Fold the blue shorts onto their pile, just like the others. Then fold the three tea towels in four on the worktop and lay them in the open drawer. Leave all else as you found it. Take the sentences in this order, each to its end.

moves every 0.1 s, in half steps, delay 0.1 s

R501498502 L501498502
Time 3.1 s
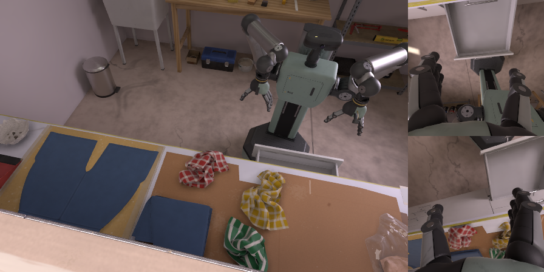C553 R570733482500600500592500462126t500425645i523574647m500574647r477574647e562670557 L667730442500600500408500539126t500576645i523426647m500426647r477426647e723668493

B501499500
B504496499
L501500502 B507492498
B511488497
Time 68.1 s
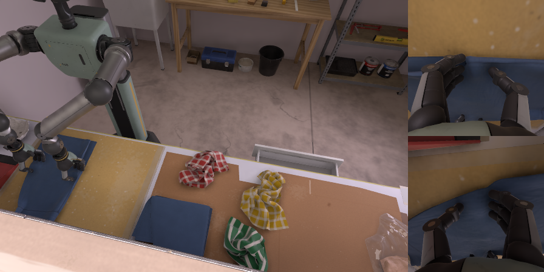C553 R290776413500600500521500598046t500467645i523531646m500531646r477532646e248666462 L344776402500600500478500402045t500533645i523473647m500471646r477469646e403666427

Rt500505500i500495500r500496500 Li500506500m500505500r500505500
Rm500496500r500496500 Lt500494500i500506500m500505500r500505500
Rt500505500i500495500m500496500r500496500 Lt500494499i500506499m500505500r500505500
Rt500505500m500496500r500496500 Lt500494499i500506499m500505500
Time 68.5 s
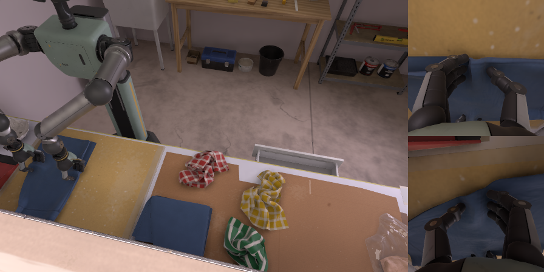C553 R290776413500600500521500598040t500471645i523528646m500528646r477529646e248666462 L343776402500600500478500402036t500529645i523479647m500476647r477473646e403666427

Ri500496500m500496500r500496500 Lt500494499i500506499m500505500r500504500
Rt500505500i500495500m500496500r500496500 Li500505500m500505500r500504500
Rt500505500m500496500r500496500 Lt500495500i500505500m500505500r500504500
Rt500505500i500496500m500496500r500496500 Lt500495500i500505500m500505500r500504500
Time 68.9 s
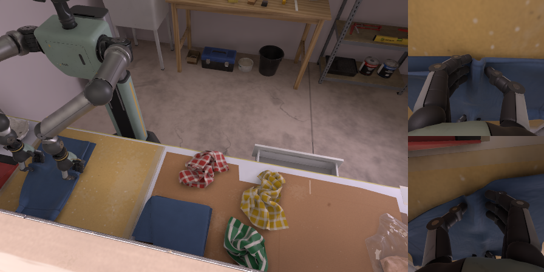C553 R290776413500600500521500598032t500475645i523524646m500524646r477526646e248666462 L343776402500600500478500402026t500525645i523484647m500481647r477478646e403666427

Rt500505500i500496500m500496500r500496500 Lt500495500i500505500m500505500r500504501
Rt500505500i500496501m500496501r500496501 Lt500495500i500506500m500505500r500504501
Rt500505500i500496501 Lt500495500i500506500m500505500r500504501
Rt500505500i500495500m500496500r500496500 Lt500494500i500507500m500506500r500505500
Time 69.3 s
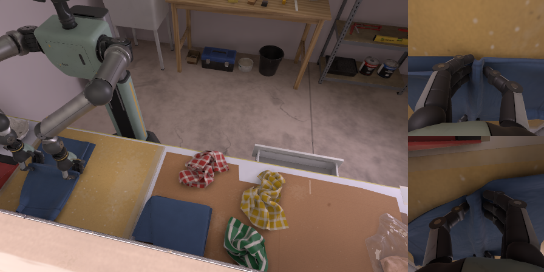C553 R290776413500600500521500598025t500479645i523522647m500522647r477523646e248666462 L343776402500600500478500402019t500522645i523488647m500485647r477481647e403666427

Rt500506500i500494500m500495500r500495500 Lt500494500i500507499m500506500r500506500
Rt500506500i500494500m500495500r500495500 Lt500494500i500508499m500506500r500506500
Rt500506500i500494500m500495500r500495500 Lt500499499i500508499m500507499r500506500
Rt500506500i500494500m500495500r500495500 Li500507499m500508499r500506500
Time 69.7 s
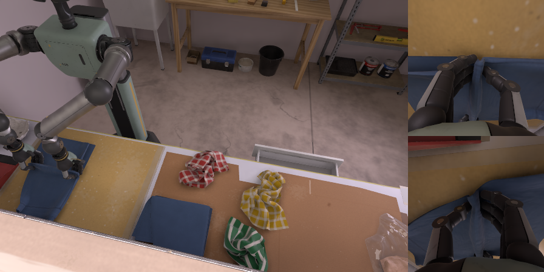C553 R290776413500600500521500598017t500483645i523517647m500518647r477518647e248666462 L343776402500600500478500402012t500519646i523493648m500489648r477486647e403666427

Rt500506499i500494499m500494500r500495500 Lm500508499r500506500
Rt500507499i500494499m500494500r500495500 Lm500507499r500506499
Rt500502499i500494499m500494499r500495500 Lm500507499r500507500
Ri500494500m500494500r500495500
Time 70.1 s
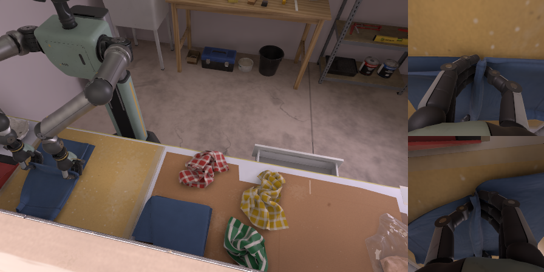C553 R290775413500600500521500598009t500487646i523512647m500514647r477514647e248666462 L344776402500600500478500402010t500522646i523497648m500494648r477492647e403666427

Rm500498499r500494500 Lt500498500m500503499r500507500
Ri500494499 Lt500497499i500503499m500504498r500503499
Ri500493499m500500499r500494499 Lt500487495i500508496m500509496r500507496
Rt500502499i500493499r500493499 Lt500478491i500512494m500514494r500511494
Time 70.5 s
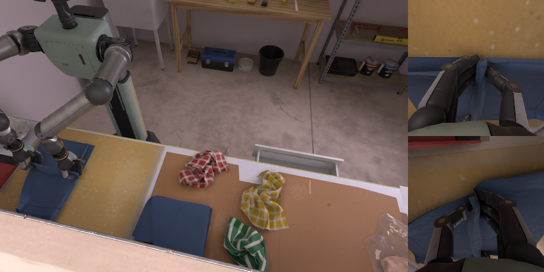C553 R290775413500600500521500598009t500485646i523509647m500512647r477510647e248666462 L344776402500600500478500402009t500522646i523498648m500495648r477495648e403666427

Ri500498499r500499499 Lt500473488i500514492m500516492r500513493
Rt500511495i500494497m500495498r500495497 Lt500475489
Rt500520491i500490495m500490496r500490495 Li500513493
Rt500525487i500487494m500487495r500487494
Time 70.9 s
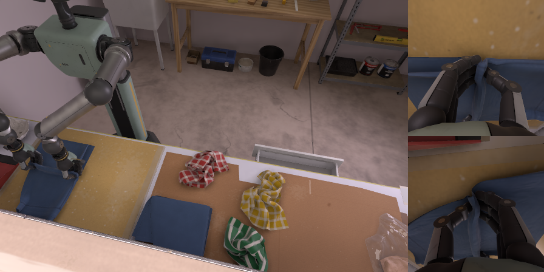C553 R290776413500600500521500598007t500487644i523507646m500512646r477508646e248666462 L343776402500600500478500402006t500519644i523500646m500496648r477498646e403666427

Lr500510495
Rr500488495
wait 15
R497498503 L502496501
R497488503 L502484501
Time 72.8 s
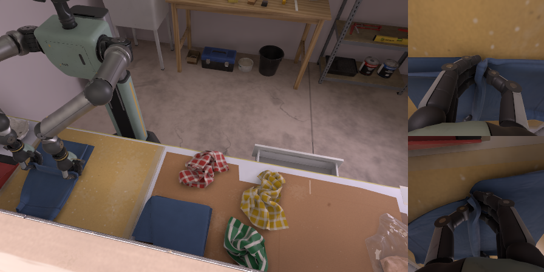C553 R290776413500600500521500598006t500489644i523504645m500512646r477507646e248666462 L343776402500600500478500402006t500519644i523500646m500496648r477498645e403666427

R499472502 L502470501
R499456504 L502456501
R499450504 L502450501
R499450504 L503450503
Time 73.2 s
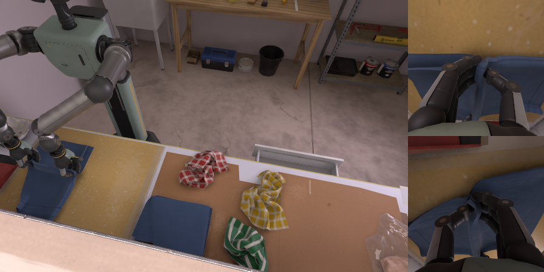C553 R290769413500600500521500598006t500489644i523502645m500513647r477507646e247662463 L343769402500600500478500402006t500519644i523501646m500495648r477498645e404662428

R499452502 L501452504
R498452501 L502452501
R498452501e506470507 L502452499
R499452502 L502452501
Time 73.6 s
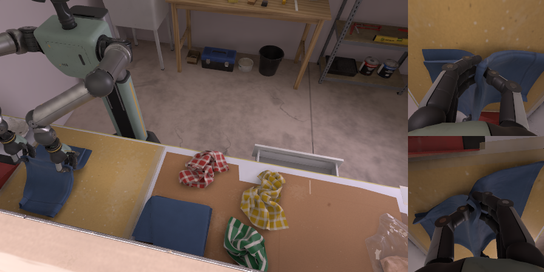C553 R290758413500600500521500598006t500489644i523502645m500513647r477507646e246656465 L344758402500600500478500402006t500519644i523501646m500495648r477498645e406656429

R499452502 L502450501
R499452502 L502452501e499470511
R499462502 L502464501
R499474502 L503474503
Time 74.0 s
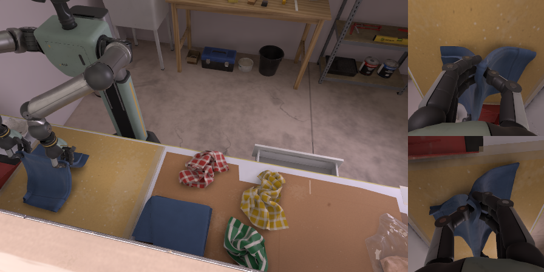C553 R290748413500600500521500598006t500489644i523502645m500513647r477507646e246649468 L344748402500600500478500402006t500519644i523501646m500495648r477498645e407649432

L502486501
R498496501
hold
R499498502
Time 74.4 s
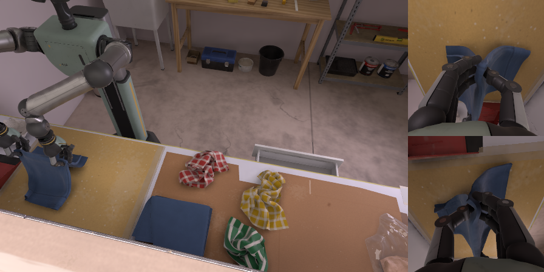C553 R290746413500600500521500598006t500489644i523502645m500513647r477507646e246648468 L344746402500600500478500402006t500519644i523501646m500495648r477498645e407648432

hold
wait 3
R499490502 L502490501
R499480502 L503480503
R499470502 L503470503
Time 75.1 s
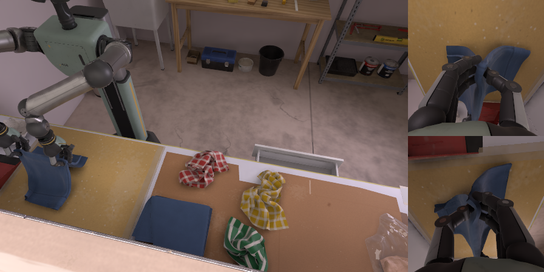C553 R290745413500600500521500598006t500489644i523502645m500513647r477507646e246647469 L344745402500600500478500402006t500519644i523501646m500495648r477498645e408647433

R499462502 L502462501
R498452501 L502452499
R498444501 L502444499
R500438500 L502440501e494466516
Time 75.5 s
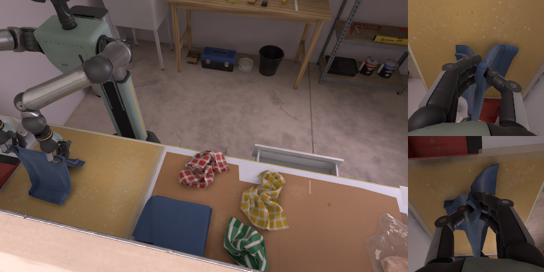C553 R290736412500600500521500598006t500489644i523502645m500513647r477507646e247642471 L344736402500600500478500402006t500519644i523501646m500495648r477498645e408642435

R500438500e520458513 L502438499e488454524
R498440501e528450517 L501438498e488456524
R498440499 L499440498e489466520
R498442494496500501500 L501444496496498501500
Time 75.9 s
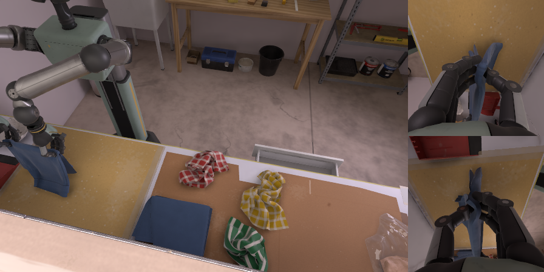C553 R290723412500600500521500598006t500489644i523502645m500513647r477507646e250633475 L344723401500600500478500402006t500519644i523501646m500495648r477498645e407633440

R496444487492500502500 L499444488492500502500
R493444477488500503500 L497444476490500503500
R490444467487500504500 L494444466488500503500
R488448458487500504500 L491448457486500502500
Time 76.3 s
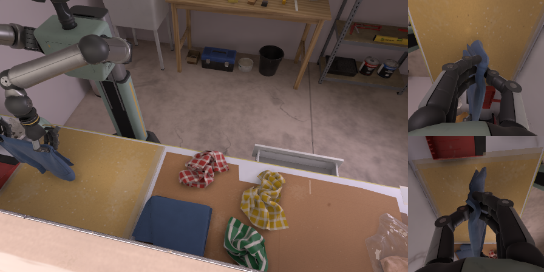C553 R289713409499600495521505598006t500489644i523502645m500513647r477507646e252629477 L343713398499600495478495402006t500519644i523501646m500495648r477498645e406629443

R487454450487502504500 L491454448484498503500
R487466448486502502500 L491466446484498503500
R487478448484500503500 L491476448484500503500
R487486450483500505500 L491484448484500503500
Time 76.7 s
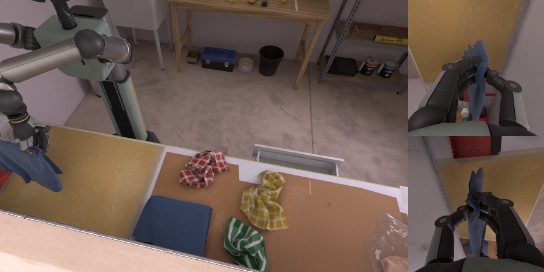C553 R287703398497599485521515597006t500489644i523502645m500513647r477507646e256626477 L341704387497599485479485403006t500519644i523501646m500495648r477498645e402626445

R487488450483500505500 L491488448483500505500
R487490448482500503500 L491490446481500506500
R486492446482500503500 L490492445480500504500
R486494444483502505500 L489492443482498503500
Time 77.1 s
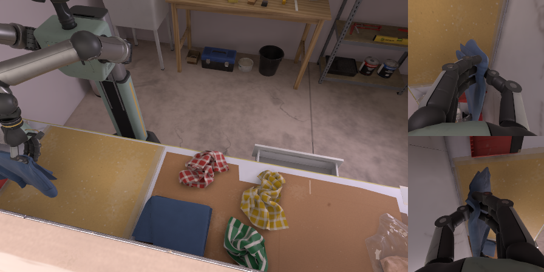C553 R284701386495596474520527594006t500489644i523502645m500513647r477507646e258628475 L338701376494596474479473406006t500519644i523501646m500495648r477498645e400627444

R485496448483502505500 L491494446484498503500
R488496453485500505500 L492496452486500502500
R489496462488500503500 L494498460487500504500
R492496471490500501500 L497498470490500503500
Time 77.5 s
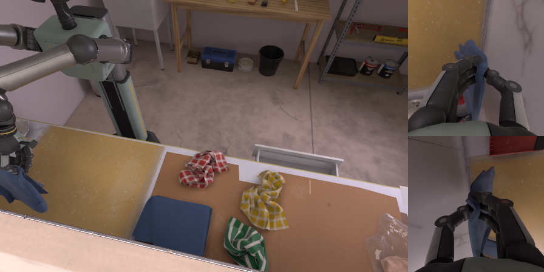C553 R282700374492593463520538591006t500489644i523502644m500513647r477507646e261630472 L335700364492593464480463409006t500519644i523501646m500495648r477498645e396630442

R494496481 L498496480492500502500
R495498491496500501500 L499496490
hold
hold
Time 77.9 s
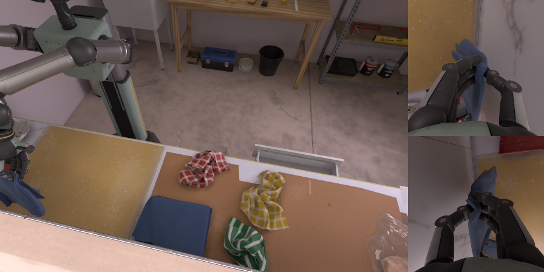C553 R281700369491591459519542589006t500489644i523501644m500513647r477506646e262632470 L334700358491591459480458411006t500519644i523502646m500495648r477498645e395631441

hold
hold
hold
hold
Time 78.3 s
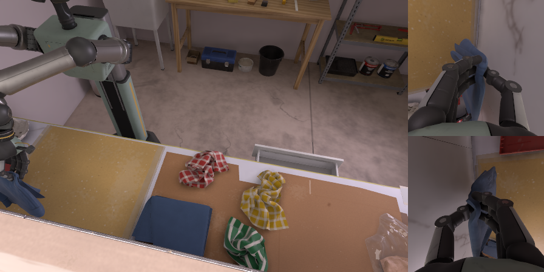C553 R281700369491591459519542589006t500489644i523501644m500513647r477506646e262632470 L334700358490591459480458411006t500519644i523502646m500495648r477498645e395631441

hold
B500504500
B500510500
R501496502 B500518500
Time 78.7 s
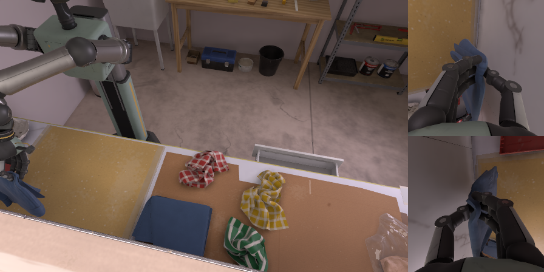C553 R281700369491591459519542589006t500489644i523501644m500513647r477506646e262632470 L334700358491591459480458411006t500519644i523502646m500495648r477498645e396631441

B500524500
B500531500
B500537501
B500543501
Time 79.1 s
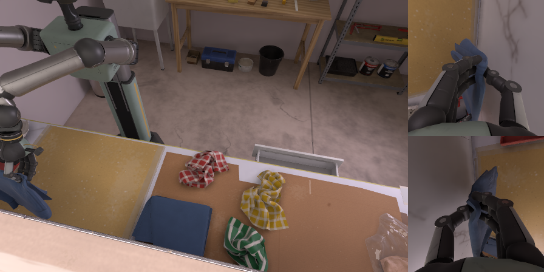C553 R293700367491591459519542589006t500489644i523501644m500513647r477506646e277632467 L346700356491591459480458411006t500519644i523502646m500495648r477498645e410631438

B500547501
B500552500
B500556500
B500561501
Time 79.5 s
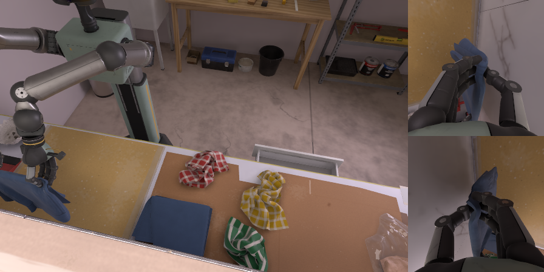C553 R311700363492591459519542589006t500489644i523501644m500513647r477506646e293632464 L365700352491591459480458411006t500519644i523502646m500495648r477498645e426631435

B500564501
B500566501
B500569501
B500571501
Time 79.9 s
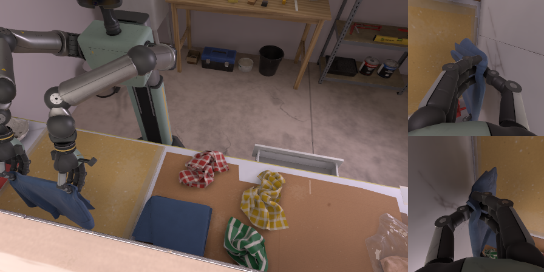C553 R343700356492591459518542589006t500489644i523501644m500513647r477506646e328632456 L397700345491591459481458411006t500519644i523502646m500495648r477498645e461631428

B500571501
B500572501
B500571500
B500570501
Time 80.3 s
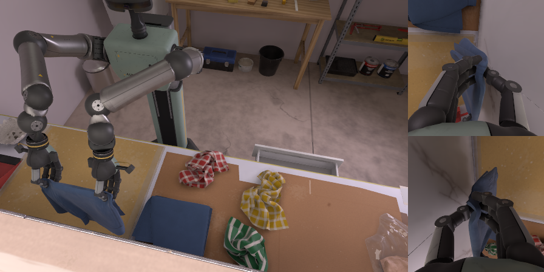C553 R371700350492591459518542589006t500489644i523501644m500513647r477506646e351632451 L424700339491591459481458411006t500519644i523502646m500495648r477498645e485631423

B500568501
B500566501
B500563501
B500560501
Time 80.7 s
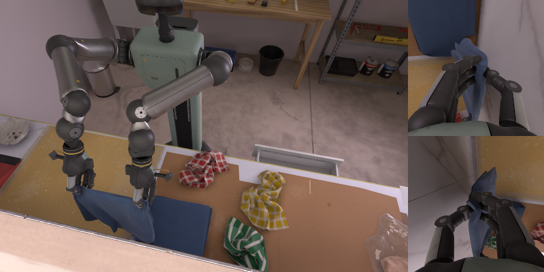C553 R405700343492591459518542589006t500489644i523501644m500513647r477506646e388632443 L458700332491591459481458411006t500519644i523502646m500495648r477498645e521631415

B500556500
B500551500
B500546501
B500541501
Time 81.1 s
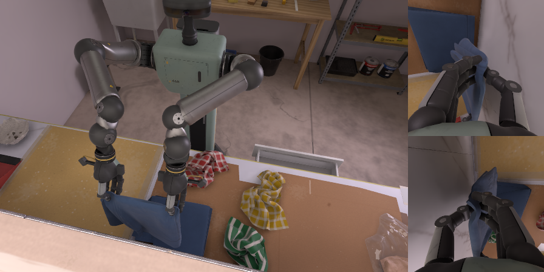C553 R426700338492591459518542589006t500489644i523501644m500513647r477506646e406632439 L480700328491591459481458411006t500519644i523502646m500495648r477498645e539631412

B500534500
B500528500
B500522500
B500515500
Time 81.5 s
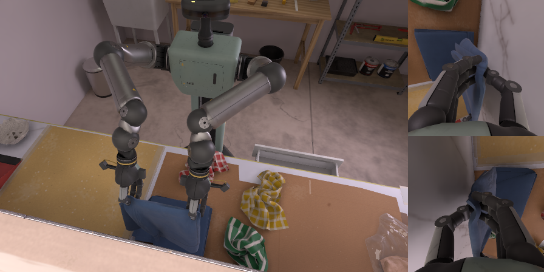C553 R443700335492591459518542589006t500489644i523501644m500513647r477506646e423632435 L497700324491591459481458411006t500519644i523502646m500495648r477498645e557631408

B500509500
hold
hold
hold
